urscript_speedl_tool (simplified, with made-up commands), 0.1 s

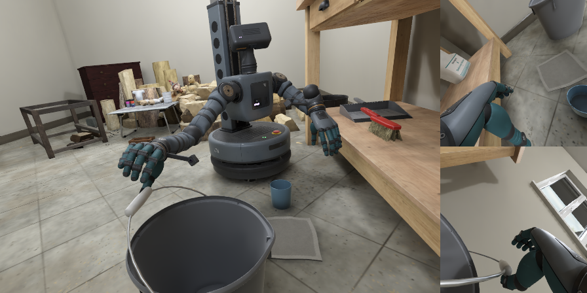R -182 205 408, -17 43 -89, 35 -81 -46, 66, tips 15 6 124, 21 87 126, 4 88 125, -12 88 122, -27 90 109. L 341 332 827, 3 100 0, -7 0 100, 96, tips 15 12 123, 21 -106 124, 4 -106 125, -13 -107 122, -28 -104 102. Camera 569, -4 32 95, 99 12 0

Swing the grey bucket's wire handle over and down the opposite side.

right: speedl(in_tool([0.050, 0.075, -0.009, 0.04, -0.01, -0.68]), a=5)
right: rq_move(80)
right: set_thumb([0.000, 0.000, 0.000])
right: set_index([0.000, 0.000, 0.000])
right: set_middle([0.000, 0.000, 0.000])
right: set_ring([0.000, 0.000, 0.000])
right: set_little([0.000, 0.000, 0.000])
left: speedl(in_tool([0.000, 0.000, 0.000, 0.00, 0.00, 0.00]), a=5)
left: rq_move(0)
left: set_thumb([0.000, 0.000, 0.000])
left: set_index([0.000, 0.000, 0.000])
left: set_middle([0.000, 0.000, 0.000])
left: set_ring([0.000, 0.000, 0.000])
left: set_little([0.000, 0.000, 0.000])
